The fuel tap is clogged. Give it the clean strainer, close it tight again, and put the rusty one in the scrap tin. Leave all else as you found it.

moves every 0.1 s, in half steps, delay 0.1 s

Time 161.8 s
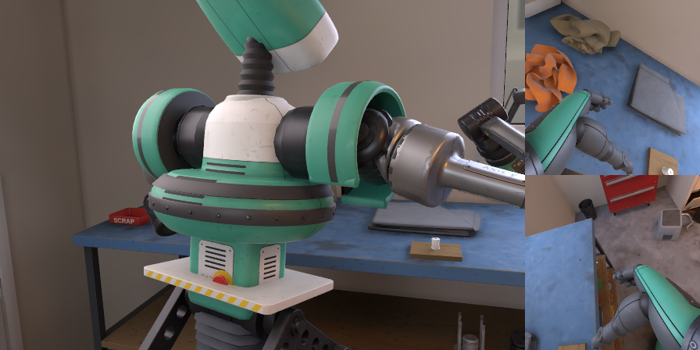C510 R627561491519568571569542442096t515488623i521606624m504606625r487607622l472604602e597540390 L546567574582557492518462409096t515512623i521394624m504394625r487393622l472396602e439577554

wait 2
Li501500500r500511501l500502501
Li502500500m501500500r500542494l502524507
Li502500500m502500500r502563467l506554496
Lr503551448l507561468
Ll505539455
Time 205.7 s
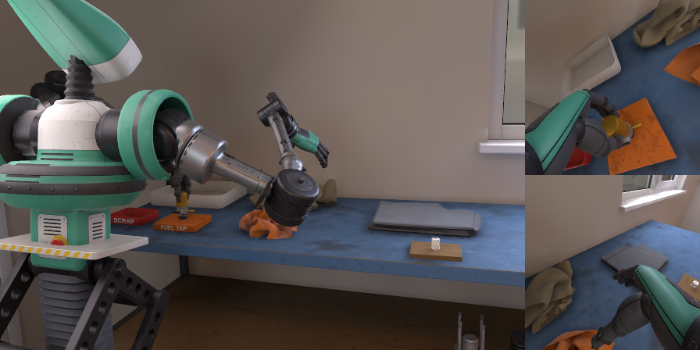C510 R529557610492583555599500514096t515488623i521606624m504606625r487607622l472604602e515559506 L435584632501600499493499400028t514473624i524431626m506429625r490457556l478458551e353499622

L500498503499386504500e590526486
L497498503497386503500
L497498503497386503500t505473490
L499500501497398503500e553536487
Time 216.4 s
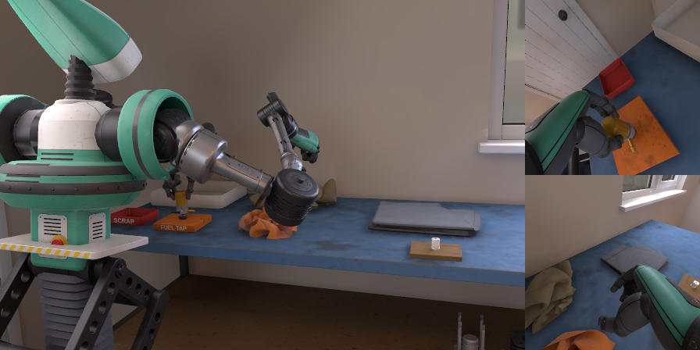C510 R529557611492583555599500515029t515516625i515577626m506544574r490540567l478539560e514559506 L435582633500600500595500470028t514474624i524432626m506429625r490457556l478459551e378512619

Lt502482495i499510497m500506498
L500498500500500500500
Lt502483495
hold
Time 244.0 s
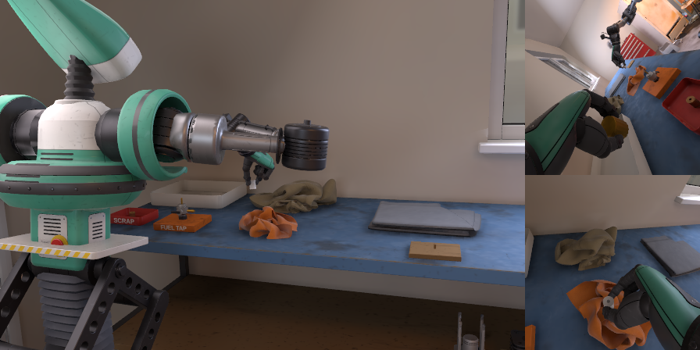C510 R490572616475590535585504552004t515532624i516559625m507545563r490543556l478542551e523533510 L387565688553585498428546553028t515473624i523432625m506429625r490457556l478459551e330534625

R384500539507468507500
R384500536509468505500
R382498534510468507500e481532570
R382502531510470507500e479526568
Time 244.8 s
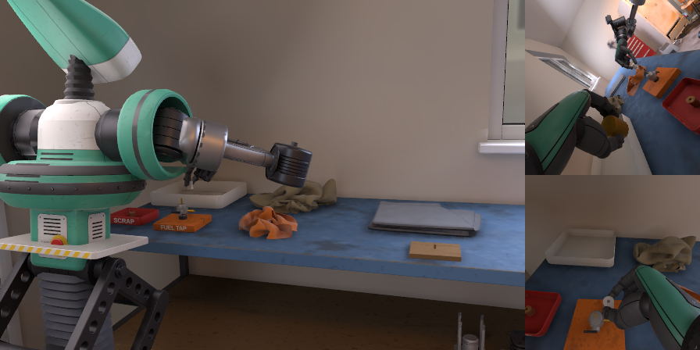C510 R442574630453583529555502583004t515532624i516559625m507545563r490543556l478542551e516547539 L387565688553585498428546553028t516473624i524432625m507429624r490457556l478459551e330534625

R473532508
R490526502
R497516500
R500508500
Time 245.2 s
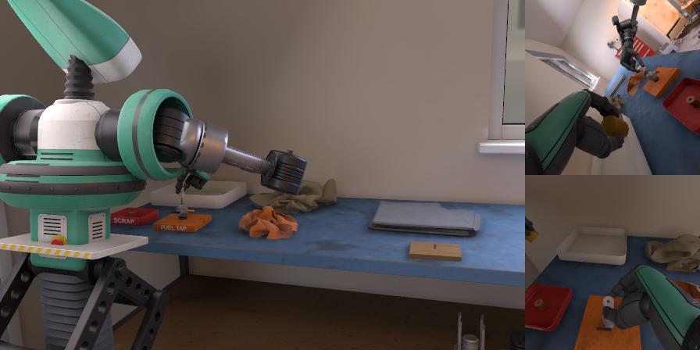C510 R437580632451582529551501586004t515532624i516559625m507545563r490543556l478542551e512552542 L387565688553585498428546553028t516473624i524432625m507429624r490457556l478459551e330534625

hold
R500500500
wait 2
R501500499
R503502500
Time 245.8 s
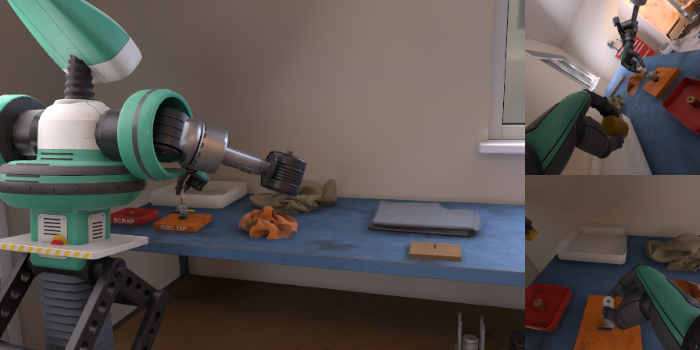C510 R437581632451582529552501586004t515532624i516559625m507545563r490543556l478542551e512552541 L387565688553585498428546553028t516473624i524432625m507429624r490457556l478459551e330534625

R503504500
R501508499
R501510499
R500514500 Lt501475491i498514496m500509497
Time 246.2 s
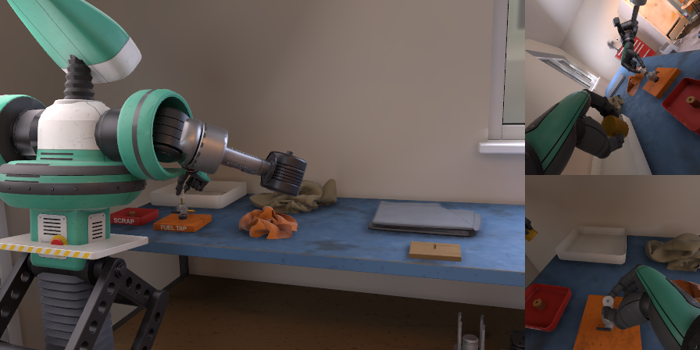C510 R437581632451582529551500586004t516532624i516559625m507545563r490543556l478542551e512552541 L387565688553585498428546553028t516473624i524432625m507429624r490457556l478459551e330534625

R500516500
R500516497e501498499
R500514497t496513495
hold
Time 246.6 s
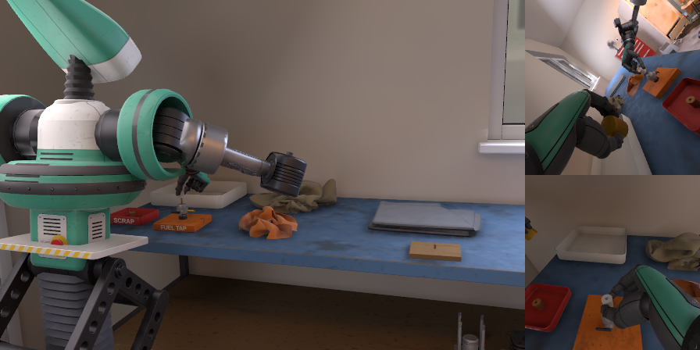C510 R437583632450582529551501586004t519533624i516559625m507545563r490543556l478542551e512553541 L387565688553585498428546553028t514473624i524432625m507429624r490457556l478459551e330534625

hold
hold
R501506501
R501510501
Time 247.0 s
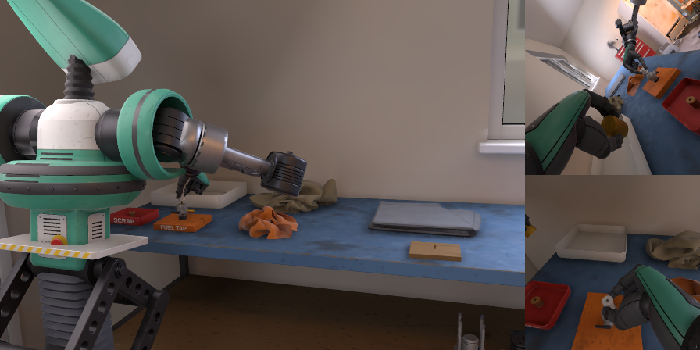C510 R437584632451582529551501586005t515532624i516559625m507545563r490543556l478542551e513552541 L387565688553585498428546553028t514473624i524432625m507429624r490457556l478459551e330534625

R501514501 Lt504475491m499510497
R500516503
R500516503
R500514503t502515496i502488496
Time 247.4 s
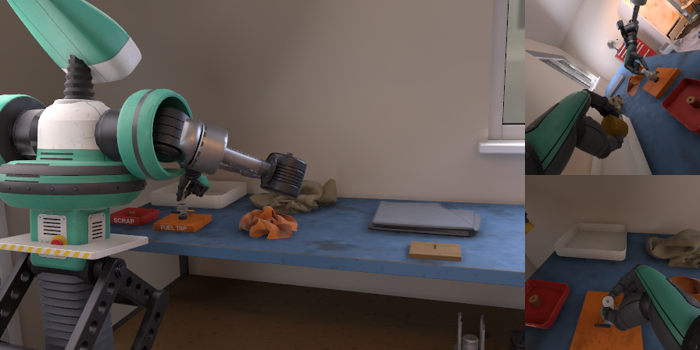C510 R437586632451582529551501586005t515532624i516558625m507545563r490543556l478542551e512553540 L387565688553585498428546553028t515473624i524432625m507429624r490457556l478459551e330534625

hold
R500510503500500500500
hold
R499508501
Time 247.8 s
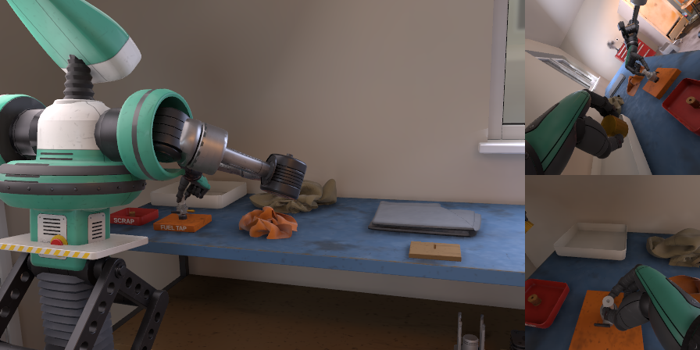C510 R437587632450582530551500586005t515531624i516558625m507545563r490543556l478542551e512554540 L387565688553585498428546553028t515473624i524431625m506429624r490457556l478459551e330534625

Rt501512497i502491498
Rt500504499i500497499 L506500497496492502500
Rt500499500i499500500 L510498490489482503500
Rt500499500i500501500 L516498480480466506500
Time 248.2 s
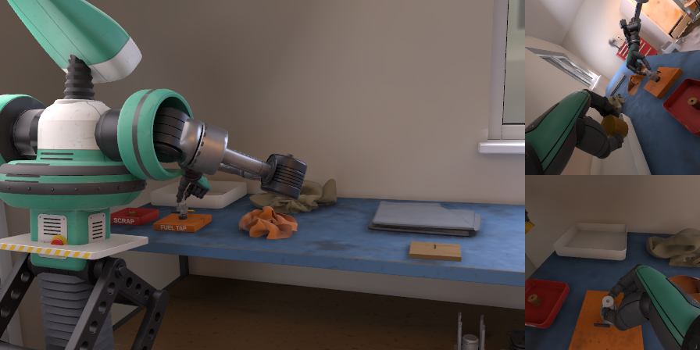C510 R437587632450582530551500586005t515531624i516558626m507545563r490543556l478542551e512554540 L388565688553585498427546551028t515473624i524431625m506429624r490457556l478459551e329534624

R499502501t500498500i500502500 L526498470472452509500
R500492500t500498500i500503500 L534496458465438511500
R500482500t500495500i499508500m500500502r500499501l500499501 L540496452462428511500
R501470499t500489500i499513500m500499505r500499502l500500503 L541496451465428511500
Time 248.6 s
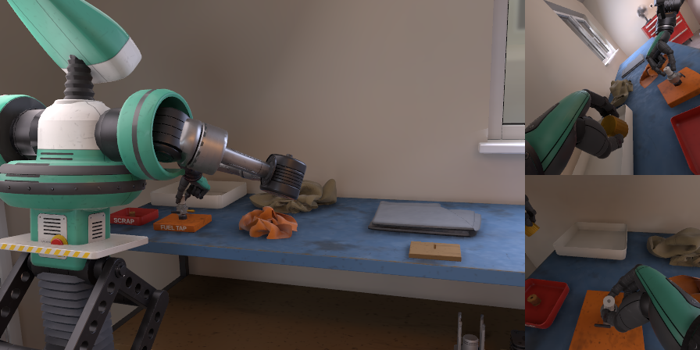C510 R437587632450582529551500586010t515527624i516561625m507545563r490543556l478542551e512554540 L394566681545589499411545508028t515473624i524431625m506429624r490457556l478459551e310536616

R504462498i499513500m500499504r500498506l500499504 L538498454468432511500e447458466
R514462497499504499500t500495500m499499507r500499504l501498506 L536498459472440509500e464450477
R527466495499508499500m499500506r500497504 L533498462478446506500e478460485
R534470493499508499500m499500505r500498503l500499502 L532498464480450506500
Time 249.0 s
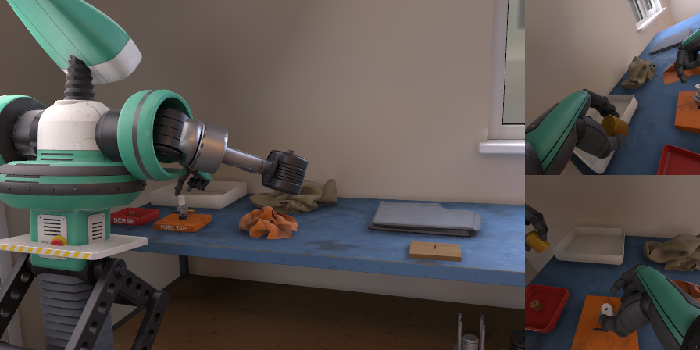C510 R439580632451582530553500585026t515518624i515574625m506543570r490541561l478540556e513552541 L401566672537593499416533457028t515473624i524431625m506429624r490457556l478459551e299529609

R544472492499510499500m500500502r500499503l500500502 L530496465479452508500
R556478487497516497500m500500502e518472473 L530498465479450508500
R568480487497518497500 L532500467480448509500
R577480485497520497500r500501501l501499501 L533500465480444509500
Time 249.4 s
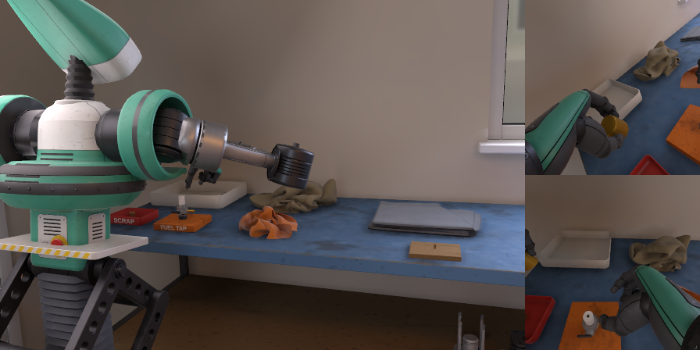C510 R450575630456583533561501579026t515518624i515575625m506543574r490539564l478540559e516547536 L407566665532595499436521426028t515473624i524431625m506429624r490457556l478459551e298523609

R596480480496526496500r500501501 L539504459478432512500e558480541
R611476476496532496500r500501501 L544502454476422513500e585474553
R618474474497534497500r500500501 L547500451478416515500e608472558
R618474471499534499500 L545500449479416516500e630474554
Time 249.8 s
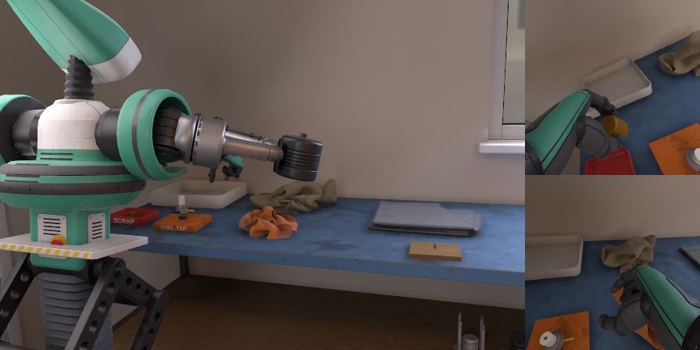C510 R471570626465585539575501566026t515518624i515575625m506543574r490540565l479539560e521541525 L414567657525597499480505402028t515472624i524431625m506429624r490457556l478459551e309519616

R617476470499532499500 L545502449481416518500e641480546
R617476470499532499500 L545504449482414516500e647482531
R617474467501534499500 L545506449482414516500e649472514
R615474466503534500500 L547504448485416516500e648452495
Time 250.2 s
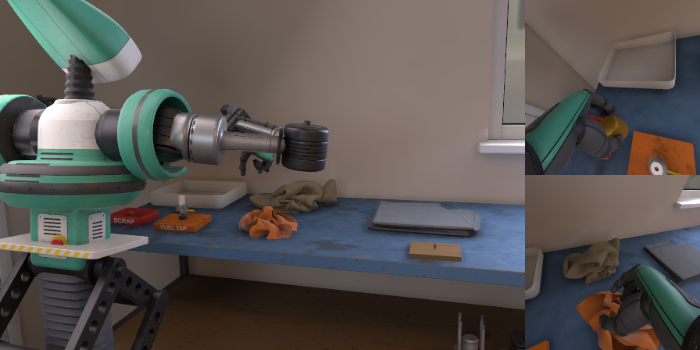C510 R496565620476586546589500546026t515518624i515575625m506543574r490540566l479539560e523533511 L423567647515599501540495409028t515472624i524431626m506429624r490457556l478459551e336515626

R615476463503534500500 L545504446486416517500e642446478
R612476463504532501500 L542502449491418516500e631446464
R599478465504530501500e495482470 L537508455492428514500e612458457
R580480471504524501500e494482469 L530512465495444511500e587474461
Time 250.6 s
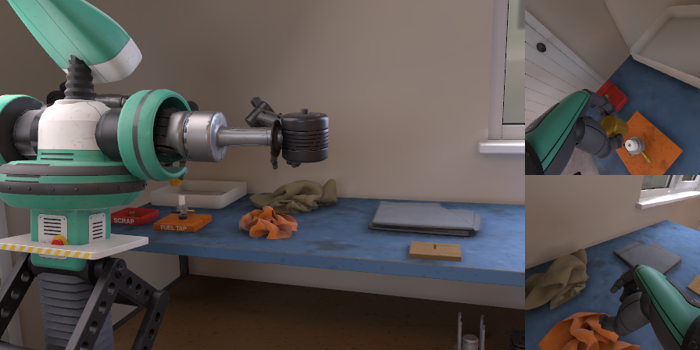C510 R520560612487584553597500524026t515518624i515575625m506543574r490540566l479539560e522526499 L431568637504600501585497447028t515472624i524431626m506429624r490457556l478459551e365505622

R555488480503516500500 L519520480497462506500e553496476
R534490488503510500500 L510516490499480501500t502476492i498515496e531496485
R511498494 L503518494497492500500e515500493
L500510497e507496496
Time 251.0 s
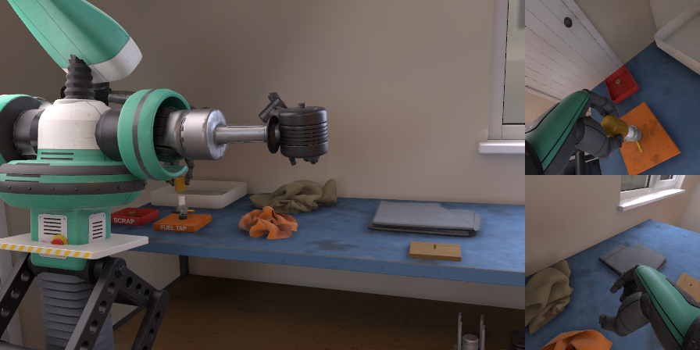C510 R531557609493583555599500513026t515518624i515575625m506543574r490540566l479539560e521523494 L435571633500600501595500469028t515472624i524431626m506429624r490457556l478459551e378502616

hold
hold
R500502500 L500500500
R500500500
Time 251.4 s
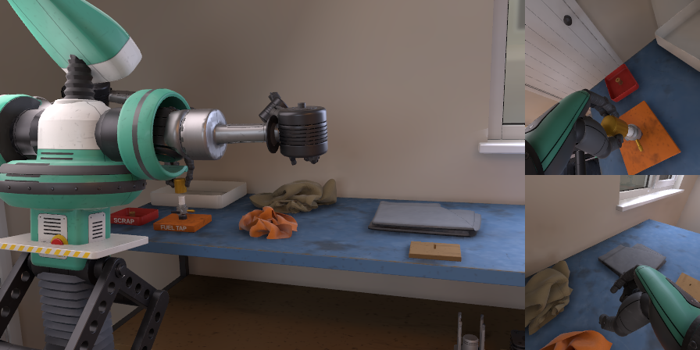C510 R531557609493583555599500513026t515518624i515575625m506543574r490540566l479539560e521523494 L435573633500600500595500470028t515472624i524431626m506429625r490457556l478459551e379501616

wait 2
L500502500
L500506503
L503512506
L503520506
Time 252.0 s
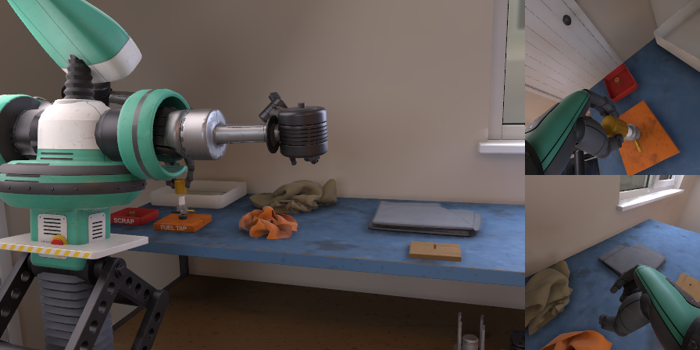C510 R531557609493583555599500513026t515518624i515575625m506543574r490540566l479539560e521523494 L435573633500600500595500469028t515473624i524431626m506429625r490457556l478459551e379502616

L502526504
L499528501
L500526500
L500524497
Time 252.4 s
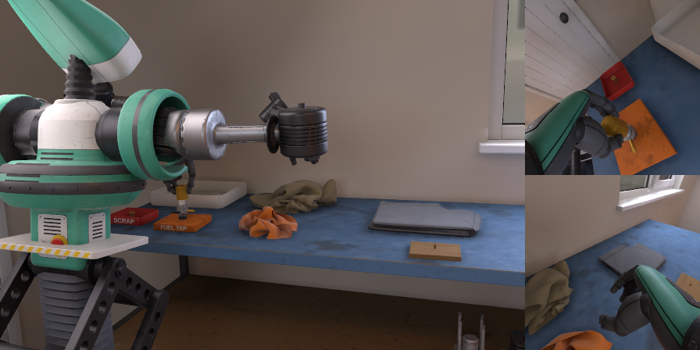C510 R531557609493583555599500513026t515518624i515575625m506543574r490540566l479539560e521523494 L435579634500600500595500469028t515472624i524431626m506429625r490457556l478459551e380505616

L500518500
L500512500
L500508500e502514504
L499508499e496518507
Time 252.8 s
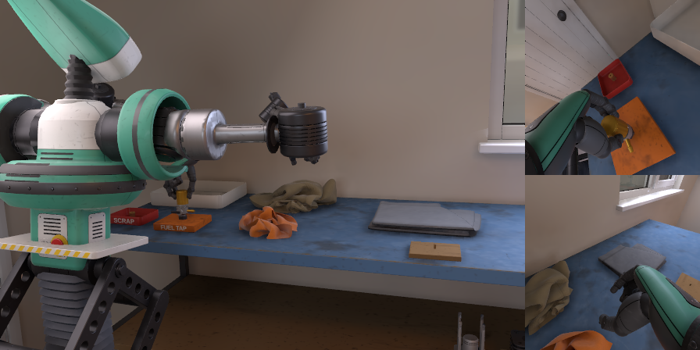C510 R531557609493583555599500513026t515518624i515575625m506543574r490540566l479539560e521523494 L436582634500600500595500469028t515473624i524431626m506429624r490457556l478459551e381507616

L499506499500500500500e496518507
L499506499e500508503
hold
hold
